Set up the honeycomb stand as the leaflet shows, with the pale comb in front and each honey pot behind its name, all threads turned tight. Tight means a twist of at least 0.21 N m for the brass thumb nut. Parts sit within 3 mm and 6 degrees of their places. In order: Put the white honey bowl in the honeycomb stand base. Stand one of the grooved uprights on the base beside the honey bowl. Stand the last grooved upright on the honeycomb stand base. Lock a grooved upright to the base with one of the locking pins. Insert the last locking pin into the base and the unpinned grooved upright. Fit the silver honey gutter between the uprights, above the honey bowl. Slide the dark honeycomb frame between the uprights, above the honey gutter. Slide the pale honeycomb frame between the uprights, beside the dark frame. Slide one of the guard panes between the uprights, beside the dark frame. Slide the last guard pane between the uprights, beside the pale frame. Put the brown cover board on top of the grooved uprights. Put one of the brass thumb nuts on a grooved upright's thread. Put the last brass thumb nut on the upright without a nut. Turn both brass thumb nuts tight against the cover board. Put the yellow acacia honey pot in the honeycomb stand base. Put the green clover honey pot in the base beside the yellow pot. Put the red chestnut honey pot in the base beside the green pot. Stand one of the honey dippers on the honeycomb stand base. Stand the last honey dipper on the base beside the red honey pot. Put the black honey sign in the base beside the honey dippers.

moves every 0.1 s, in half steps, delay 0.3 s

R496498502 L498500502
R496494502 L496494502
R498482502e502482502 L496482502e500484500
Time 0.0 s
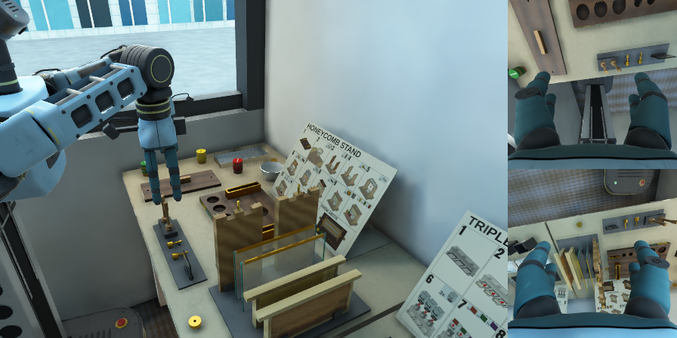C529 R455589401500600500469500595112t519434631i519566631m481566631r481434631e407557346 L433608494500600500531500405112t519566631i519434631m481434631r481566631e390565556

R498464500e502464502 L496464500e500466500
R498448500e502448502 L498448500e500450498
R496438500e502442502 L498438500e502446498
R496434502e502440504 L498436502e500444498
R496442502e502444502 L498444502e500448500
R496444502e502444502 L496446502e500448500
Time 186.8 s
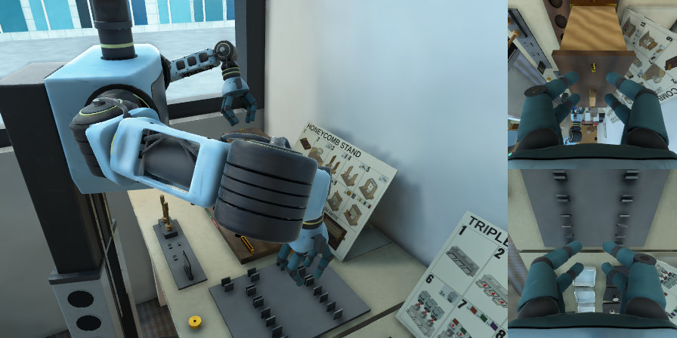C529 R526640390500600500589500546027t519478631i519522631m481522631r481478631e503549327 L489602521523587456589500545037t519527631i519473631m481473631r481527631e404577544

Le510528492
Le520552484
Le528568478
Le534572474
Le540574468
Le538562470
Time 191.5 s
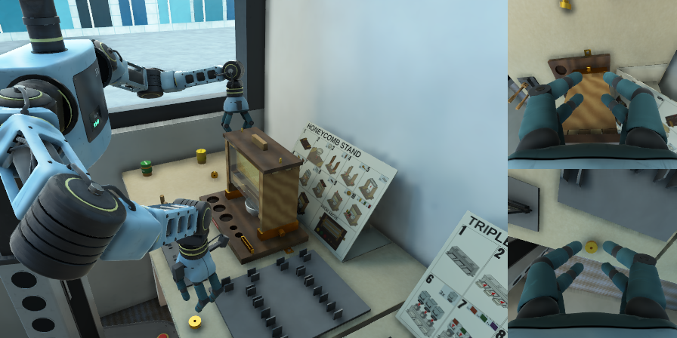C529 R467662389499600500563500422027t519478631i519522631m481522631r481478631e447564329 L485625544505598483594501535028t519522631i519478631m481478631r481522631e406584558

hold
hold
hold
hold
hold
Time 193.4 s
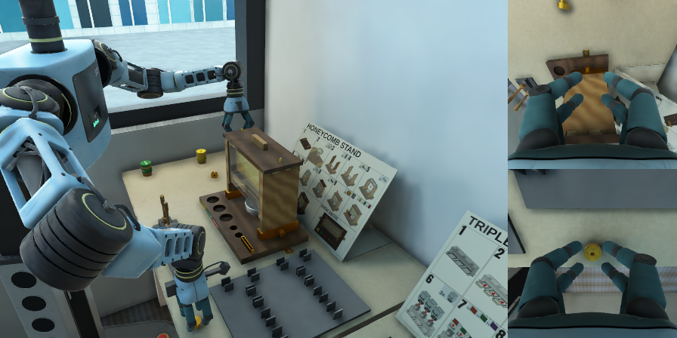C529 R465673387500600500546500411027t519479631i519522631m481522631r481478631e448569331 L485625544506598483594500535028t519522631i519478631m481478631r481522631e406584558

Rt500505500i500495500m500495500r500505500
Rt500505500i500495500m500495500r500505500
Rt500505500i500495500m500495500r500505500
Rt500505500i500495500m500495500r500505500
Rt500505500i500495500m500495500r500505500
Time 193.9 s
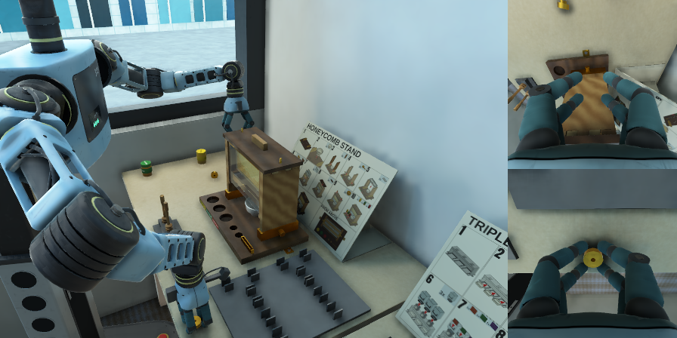C529 R465677387500600500546500411011t519487631i519514631m481514631r481486631e449571333 L485625544506598483594500535028t519522631i519478631m481478631r481522631e406584558

Rt500505500i500495500m500494500r500505500
Ri500495500r500505500
Rt500503499i500496499m500495498r500504499
Rt500507497i500490496m500489495r500510496
Rt500511495i500485493m500485493r500514493
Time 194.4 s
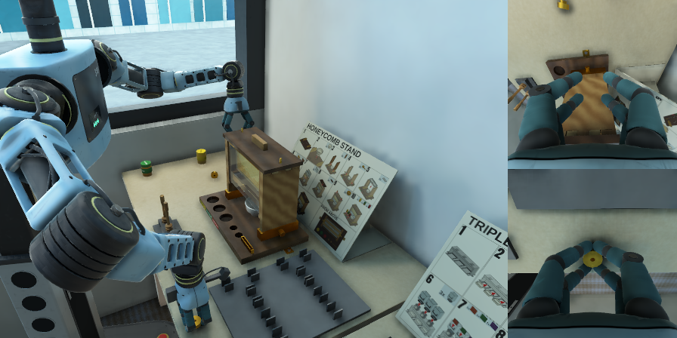C529 R465677387500600500546500411000t519494632i519508632m481508632r481492632e449571332 L485625544506598483594500535028t519522631i519478631m481478631r481522631e406584558

Ri500485493m500485493r500514493
hold
R500496500t499505497i500490495m500491495r500510495
R500474502500496500500m500491496
R506448508500490500500
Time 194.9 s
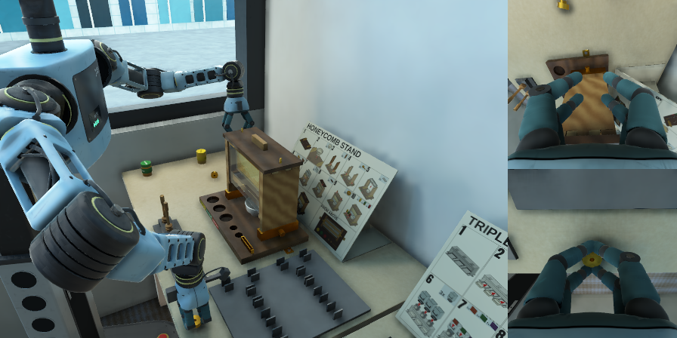C529 R465677387500600500546500411000t520498630i519505631m481503630r481496630e449571332 L485625544506598483594500535028t519522631i519478631m481478631r481522631e406584558

R516414524500480500500t498506497i500488494m500490495r500512494
R532390544500468500500e518456504
R546378568500454500500
R559376584500446500500
R567380596500438502500 L500500500
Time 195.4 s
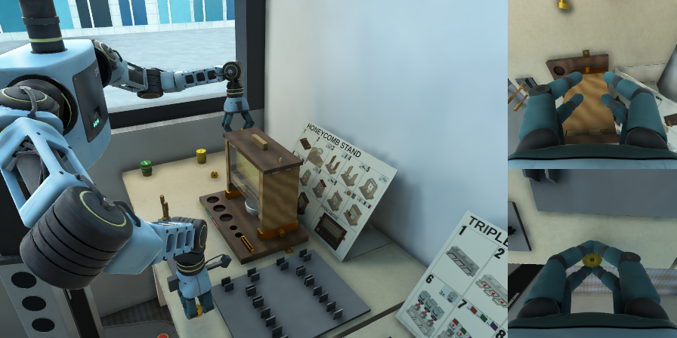C529 R468664391501600500554500416000t520498630i519504631m481503630r481496630e449566331 L485625544506598483594500535028t519522631i519478631m481478631r481522631e406584558

R573384600498432502500
R575388604500428502500
R575390606500426500500
R575394608500424500500
R577396610500424500500
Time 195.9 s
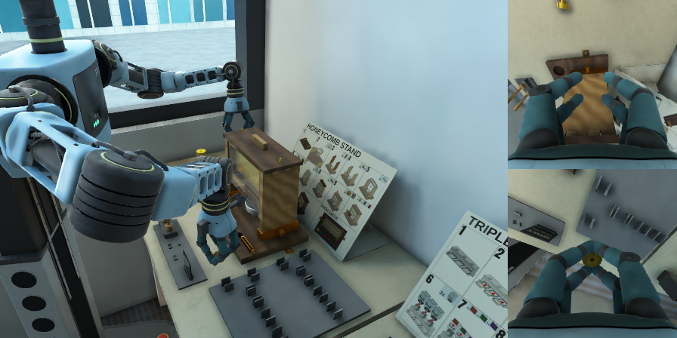C529 R483639410500600500586500449000t520498630i519505631m481503630r481496630e461557342 L485626544506598484594500535028t519522631i519478631m481478631r481522631e406584558

R579398610502426500500
R579400612502428498500
R579402612502432498500
R579404612500438498500
R577410608500446498500
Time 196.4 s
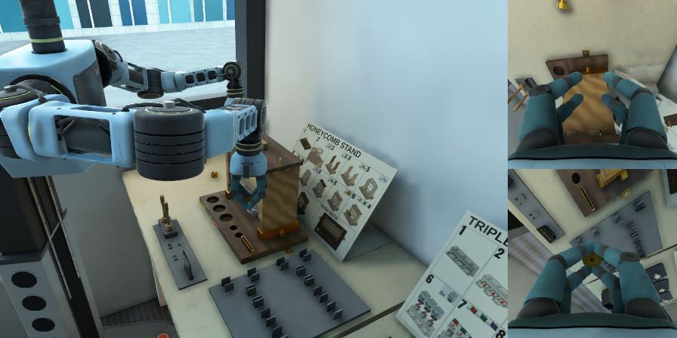C529 R500617434499600500600501502000t520498630i519505631m481503630r481496630e472549364 L485626544506598484594500535028t519522631i519478631m481478631r481522631e406584558

R573422600502454498500
R561446582502466496500
R544472560502476496500
R526490534
hold
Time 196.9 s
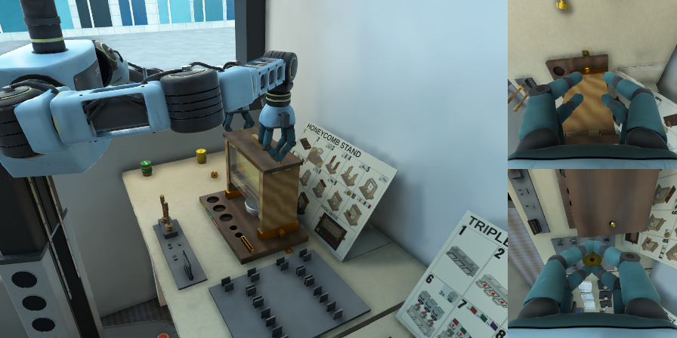C529 R516599457498600500591502540000t520498630i519504631m481503630r481496630e474544393 L485626545506598483594500535028t519522631i519478631m481478631r481522631e406584558

hold
hold
hold
hold
hold
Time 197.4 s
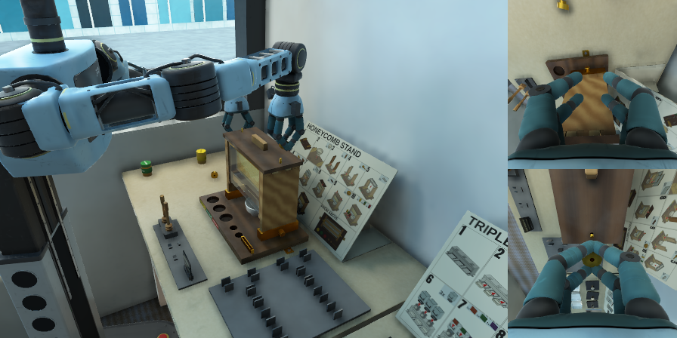C529 R520598462500600500589500545000t520498630i519505631m481503630r481496630e472545402 L485626544506598483594500535028t519522631i519478631m481478631r481522631e406584558

hold
R496500494
hold
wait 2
R492510504500488500500
R488520514500478500500
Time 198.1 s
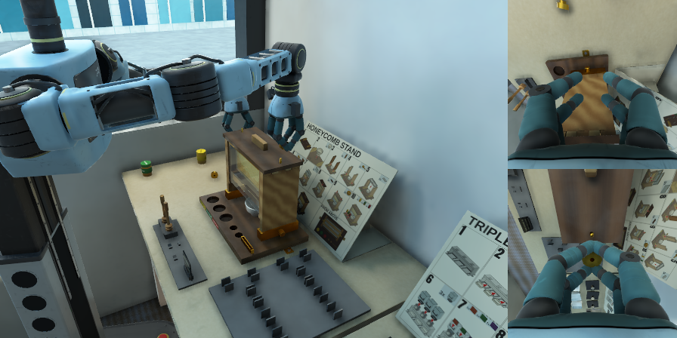C529 R520598462500600500589500545000t520498630i519504631m481503630r481496630e472545401 L485626544506598483594500535028t519522631i519478631m481478631r481522631e406584558

R486530518500470500500
R488530518500468500500
R490528510500466500500
R494524504500468500500
R496516498500478500500
